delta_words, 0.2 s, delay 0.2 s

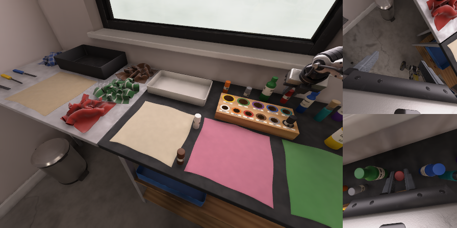R 506 358 490, 22 87 45, 90 1 -44, 23. L -472 229 110, -8 97 25, 95 0 31, 110. Base. Head -8 45. Camera 437, 0 71 71, 100 0 0

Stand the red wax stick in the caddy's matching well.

R left 37 up 38 near 18 ccw 1 close 2 L right 0 B500500500
